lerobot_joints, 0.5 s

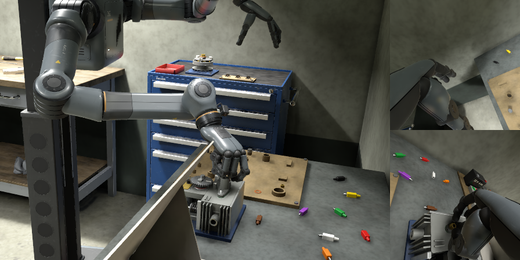R joints 2 57 -16 105 13 -77 72, 536 -481 84, 0 -12 -99, 71 -70 9, 5, tips 16 31 107, 25 59 108, 6 45 63, -13 42 57. L joints 80 39 -57 104 55 -95 74, 606 -12 363, 0 0 -100, -100 0 0, 96, tips 17 13 122, 29 -106 123, 6 -107 125, -18 -107 121. Torso joints 746. Base. Camera 523 -1417 522, -7 95 -32, 99 9 4
{"right_j1.pos": 2.1, "right_j2.pos": 56.9, "right_j3.pos": -16.3, "right_j4.pos": 105.4, "right_j5.pos": 13.2, "right_j6.pos": -76.6, "right_j7.pos": 71.8, "right_grip.pos": 5, "right_thumb_x.pos": 15.5, "right_thumb_y.pos": 31.0, "right_thumb_z.pos": 106.5, "right_index_x.pos": 25.1, "right_index_y.pos": 59.0, "right_index_z.pos": 108.3, "right_middle_x.pos": 5.6, "right_middle_y.pos": 45.0, "right_middle_z.pos": 63.4, "right_ring_x.pos": -13.4, "right_ring_y.pos": 41.6, "right_ring_z.pos": 57.5, "left_j1.pos": 80.5, "left_j2.pos": 39.1, "left_j3.pos": -56.9, "left_j4.pos": 103.6, "left_j5.pos": 54.8, "left_j6.pos": -94.9, "left_j7.pos": 73.6, "left_grip.pos": 100, "left_thumb_x.pos": 16.9, "left_thumb_y.pos": 12.6, "left_thumb_z.pos": 122.0, "left_index_x.pos": 29.1, "left_index_y.pos": -106.0, "left_index_z.pos": 123.5, "left_middle_x.pos": 5.6, "left_middle_y.pos": -106.9, "left_middle_z.pos": 124.6, "left_ring_x.pos": -18.0, "left_ring_y.pos": -107.0, "left_ring_z.pos": 121.0, "t1.pos": 745.7, "forward.pos": 0.0, "left.pos": 0.0, "turn_left.pos": 0.0}

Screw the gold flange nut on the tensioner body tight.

{"right_j1.pos": -5.0, "right_j2.pos": 76.8, "right_j3.pos": -12.4, "right_j4.pos": 102.8, "right_j5.pos": 65.1, "right_j6.pos": -37.3, "right_j7.pos": 14.0, "right_grip.pos": 5, "right_thumb_x.pos": 16.5, "right_thumb_y.pos": 32.0, "right_thumb_z.pos": 107.5, "right_index_x.pos": 25.1, "right_index_y.pos": 60.2, "right_index_z.pos": 109.3, "right_middle_x.pos": 5.6, "right_middle_y.pos": 44.6, "right_middle_z.pos": 73.7, "right_ring_x.pos": -13.3, "right_ring_y.pos": 40.6, "right_ring_z.pos": 65.7, "left_j1.pos": 80.5, "left_j2.pos": 39.1, "left_j3.pos": -56.9, "left_j4.pos": 103.6, "left_j5.pos": 54.8, "left_j6.pos": -95.0, "left_j7.pos": 73.6, "left_grip.pos": 100, "left_thumb_x.pos": 16.9, "left_thumb_y.pos": 12.6, "left_thumb_z.pos": 122.0, "left_index_x.pos": 29.1, "left_index_y.pos": -106.0, "left_index_z.pos": 123.5, "left_middle_x.pos": 5.6, "left_middle_y.pos": -106.9, "left_middle_z.pos": 124.6, "left_ring_x.pos": -18.0, "left_ring_y.pos": -107.0, "left_ring_z.pos": 121.0, "t1.pos": 745.6, "forward.pos": 0.0, "left.pos": 0.0, "turn_left.pos": 0.0}
